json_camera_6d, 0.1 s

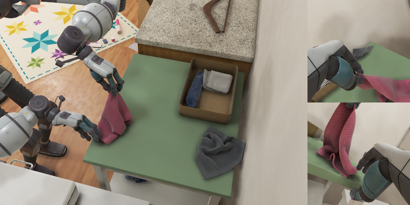R -262 146 1280, 60 72 36, 65 -17 -74, 58, tips 22 20 153, 30 97 154, 6 98 155. L -167 -48 1211, 27 72 64, -85 -13 50, 0, tips 21 -49 152, 29 -70 155, 6 -67 153. Camera 1079, -1 -65 -76
{"right": {"position": [-0.262, 0.146, 1.280], "rotation": [0.474, -0.678, 0.562, 0.646, -0.166, -0.745], "gripper": 0.058, "thumb": [0.022, 0.020, 0.153], "index": [0.030, 0.097, 0.154], "middle": [0.006, 0.098, 0.155]}, "left": {"position": [-0.167, -0.048, 1.211], "rotation": [-0.446, 0.680, -0.582, -0.854, -0.129, 0.505], "gripper": 0.000, "thumb": [0.021, -0.049, 0.152], "index": [0.029, -0.070, 0.155], "middle": [0.006, -0.067, 0.153]}}

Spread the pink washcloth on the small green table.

{"right": {"position": [-0.265, 0.147, 1.273], "rotation": [0.457, -0.684, 0.568, 0.639, -0.192, -0.745], "gripper": 0.054, "thumb": [0.022, 0.023, 0.153], "index": [0.030, 0.095, 0.154], "middle": [0.006, 0.096, 0.155]}, "left": {"position": [-0.165, -0.054, 1.197], "rotation": [-0.422, 0.688, -0.590, -0.867, -0.118, 0.483], "gripper": 0.000, "thumb": [0.024, -0.067, 0.145], "index": [0.029, -0.056, 0.150], "middle": [0.006, -0.063, 0.151]}}
